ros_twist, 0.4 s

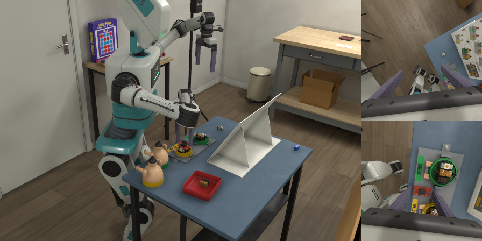R 297 -34 20, 0 0 -100, 87 -49 0, 69. L 359 289 317, 0 0 -100, 64 -77 0, 128. Base. Camera 485 -1594 979, -12 87 -47, 99 14 2

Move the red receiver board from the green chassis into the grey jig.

right_twist: {linear: {x: 0.069, y: 0.017, z: 0.102}, angular: {x: 0.00, y: 0.00, z: 0.00}}
right_gripper: {position: 0.043}
left_twist: {linear: {x: 0.000, y: 0.000, z: 0.000}, angular: {x: 0.00, y: 0.00, z: 0.00}}
left_gripper: {position: 0.128}
cmd_vel: {linear: {x: 0.000, y: 0.000}, angular: {z: 0.000}}
